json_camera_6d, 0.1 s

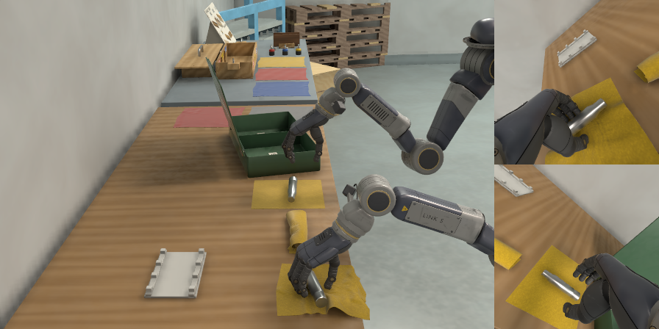R 159 -19 1573, 4 92 38, -100 1 8, 50, tips 15 14 124, 21 79 126, 4 79 125, -12 80 122, -28 81 109. L 142 250 1179, 4 92 39, 100 -5 3, 37, tips 15 -21 124, 21 -73 125, 4 -72 125, -12 -73 122, -28 -74 109. Base. Camera 1542, -4 -92 -38
{"right": {"position": [0.159, -0.019, 1.573], "rotation": [-0.064, 0.383, -0.921, -0.997, 0.014, 0.075], "gripper": 0.050, "thumb": [0.015, 0.014, 0.124], "index": [0.021, 0.079, 0.126], "middle": [0.004, 0.079, 0.125], "ring": [-0.012, 0.080, 0.122], "little": [-0.028, 0.081, 0.109]}, "left": {"position": [0.142, 0.250, 1.179], "rotation": [-0.050, -0.384, 0.922, 0.998, -0.055, 0.031], "gripper": 0.037, "thumb": [0.015, -0.021, 0.124], "index": [0.021, -0.073, 0.125], "middle": [0.004, -0.072, 0.125], "ring": [-0.012, -0.073, 0.122], "little": [-0.028, -0.074, 0.109]}, "base": [0.000, 0.000, 0.000]}

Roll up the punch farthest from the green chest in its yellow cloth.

{"right": {"position": [0.159, -0.019, 1.573], "rotation": [-0.064, 0.383, -0.922, -0.997, 0.015, 0.075], "gripper": 0.050, "thumb": [0.015, 0.015, 0.124], "index": [0.021, 0.079, 0.126], "middle": [0.004, 0.079, 0.125], "ring": [-0.012, 0.080, 0.122], "little": [-0.027, 0.081, 0.109]}, "left": {"position": [0.141, 0.250, 1.179], "rotation": [-0.050, -0.384, 0.922, 0.998, -0.055, 0.031], "gripper": 0.019, "thumb": [0.015, -0.031, 0.124], "index": [0.021, -0.063, 0.125], "middle": [0.004, -0.067, 0.125], "ring": [-0.012, -0.067, 0.122], "little": [-0.027, -0.069, 0.109]}, "base": [0.000, 0.000, 0.000]}
